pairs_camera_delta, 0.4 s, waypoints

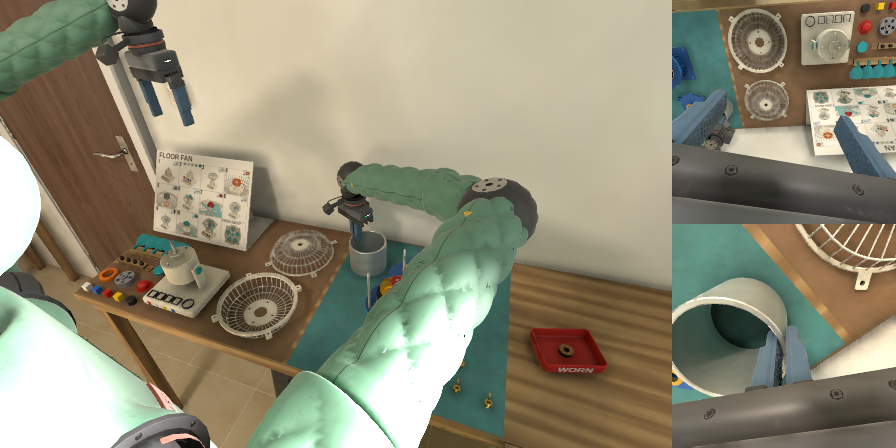R 64 38 1140, 8 80 59, -61 -43 67, 6. L -338 -225 753, 9 80 59, -78 -32 54, 110. Base. Camera 1571, -8 -80 -59

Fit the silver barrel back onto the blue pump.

R: position x=-2 y=-10 z=-8 rotation rx=+0.1 ry=+0.0 rz=+0.0 grip=-6 | L: position x=+0 y=+0 z=+0 rotation rx=+0.0 ry=-0.3 rz=+0.4 | base forward=+0 left=+0 turn_left=+0.0
